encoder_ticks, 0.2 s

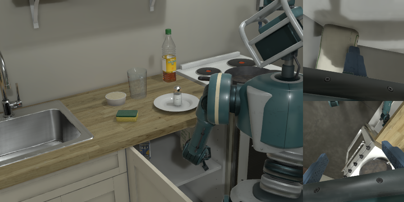R joints 159 -5 -124 56 -15 107 -130, 351 27 777, 0 0 -100, 0 100 0, 110. L joints 14 17 -19 52 -56 -31 96, 553 400 53, 75 45 -48, -51 86 0, 0. Torso joints 321. Camera -1154 118 1108, 88 25 -40, 26 -97 -5
3861,1992,639,2688,1877,3270,574,110,2205,2246,1835,2642,1408,1701,3144,0,321

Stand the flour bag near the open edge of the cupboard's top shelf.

3862,1992,639,2688,1877,3270,574,110,2163,2248,1838,2709,1400,1673,3141,40,321
